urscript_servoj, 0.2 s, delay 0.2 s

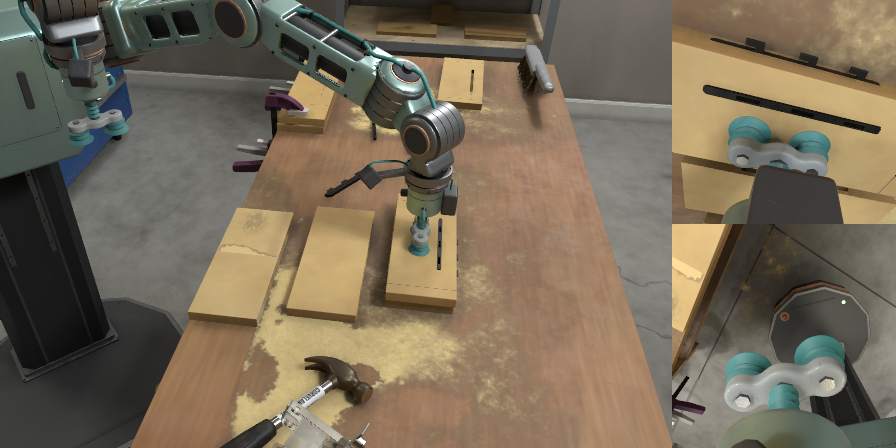R joints 143 -11 68 78 70 -57 -1, 451 85 235, 0 0 -100, 0 -100 0, 40. L joints 114 17 -13 48 -12 -66 36, 688 461 33, -1 -1 -100, 71 -71 0, 0. Torso joints 602. Camera 1227 -99 642, -64 47 -60, 59 80 0
servoj([2.4905, -0.1861, 1.1919, 1.3599, 1.2139, -0.9970, -0.0183]) # right
rq_move(0) # right
servoj([1.9950, 0.2961, -0.2225, 0.8327, -0.2109, -1.1460, 0.6196]) # left
rq_move(255) # left
set_torso([0.602])

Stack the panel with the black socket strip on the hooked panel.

servoj([2.4903, -0.1879, 1.1902, 1.3575, 1.2139, -0.9985, -0.0197]) # right
servoj([1.9859, 0.2960, -0.2202, 0.8329, -0.2098, -1.1381, 0.6195]) # left
rq_move(0) # left
